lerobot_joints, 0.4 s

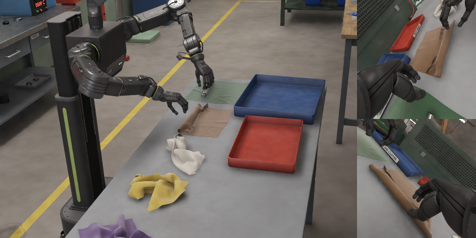R joints 94 58 -119 135 9 -57 94, 478 -137 878, 34 11 -93, 90 26 36, 25, tips 12 20 104, 18 58 105, 4 58 105, -11 59 102, -23 60 92. L joints 111 41 -121 112 75 -39 42, 514 89 908, -4 1 -100, -79 62 4, 25, tips 13 -20 104, 17 -58 105, 4 -58 105, -11 -59 102, -23 -61 92. Torso joints 656. Base. Camera 1103 -1980 1757, -30 86 -43, 95 30 -5
{"right_j1.pos": 93.9, "right_j2.pos": 57.9, "right_j3.pos": -119.1, "right_j4.pos": 135.0, "right_j5.pos": 8.6, "right_j6.pos": -56.9, "right_j7.pos": 94.4, "right_grip.pos": 32, "right_thumb_x.pos": 12.4, "right_thumb_y.pos": 20.4, "right_thumb_z.pos": 104.5, "right_index_x.pos": 17.6, "right_index_y.pos": 58.2, "right_index_z.pos": 105.0, "right_middle_x.pos": 3.6, "right_middle_y.pos": 58.5, "right_middle_z.pos": 105.2, "right_ring_x.pos": -10.9, "right_ring_y.pos": 58.9, "right_ring_z.pos": 102.1, "right_little_x.pos": -22.9, "right_little_y.pos": 60.3, "right_little_z.pos": 91.7, "left_j1.pos": 110.7, "left_j2.pos": 40.8, "left_j3.pos": -120.9, "left_j4.pos": 111.8, "left_j5.pos": 75.1, "left_j6.pos": -39.0, "left_j7.pos": 41.9, "left_grip.pos": 32, "left_thumb_x.pos": 12.6, "left_thumb_y.pos": -20.2, "left_thumb_z.pos": 104.4, "left_index_x.pos": 17.5, "left_index_y.pos": -58.2, "left_index_z.pos": 105.2, "left_middle_x.pos": 3.6, "left_middle_y.pos": -58.4, "left_middle_z.pos": 105.2, "left_ring_x.pos": -10.5, "left_ring_y.pos": -59.2, "left_ring_z.pos": 102.0, "left_little_x.pos": -23.1, "left_little_y.pos": -60.7, "left_little_z.pos": 91.9, "t1.pos": 656.2, "forward.pos": 0.0, "left.pos": 0.0, "turn_left.pos": 0.0}

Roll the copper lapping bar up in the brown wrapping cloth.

{"right_j1.pos": 87.9, "right_j2.pos": 58.1, "right_j3.pos": -118.6, "right_j4.pos": 137.3, "right_j5.pos": -6.0, "right_j6.pos": -59.2, "right_j7.pos": 98.0, "right_grip.pos": 31, "right_thumb_x.pos": 12.5, "right_thumb_y.pos": 20.6, "right_thumb_z.pos": 104.6, "right_index_x.pos": 17.5, "right_index_y.pos": 58.3, "right_index_z.pos": 105.0, "right_middle_x.pos": 3.6, "right_middle_y.pos": 58.5, "right_middle_z.pos": 105.1, "right_ring_x.pos": -10.8, "right_ring_y.pos": 58.5, "right_ring_z.pos": 102.1, "right_little_x.pos": -23.0, "right_little_y.pos": 60.4, "right_little_z.pos": 91.8, "left_j1.pos": 111.0, "left_j2.pos": 45.3, "left_j3.pos": -121.2, "left_j4.pos": 112.7, "left_j5.pos": 80.9, "left_j6.pos": -35.3, "left_j7.pos": 27.6, "left_grip.pos": 32, "left_thumb_x.pos": 12.7, "left_thumb_y.pos": -20.0, "left_thumb_z.pos": 104.4, "left_index_x.pos": 17.5, "left_index_y.pos": -58.3, "left_index_z.pos": 105.2, "left_middle_x.pos": 3.6, "left_middle_y.pos": -58.6, "left_middle_z.pos": 105.3, "left_ring_x.pos": -10.5, "left_ring_y.pos": -59.3, "left_ring_z.pos": 102.0, "left_little_x.pos": -23.0, "left_little_y.pos": -60.4, "left_little_z.pos": 91.9, "t1.pos": 656.2, "forward.pos": -0.1, "left.pos": 0.1, "turn_left.pos": 0.0}
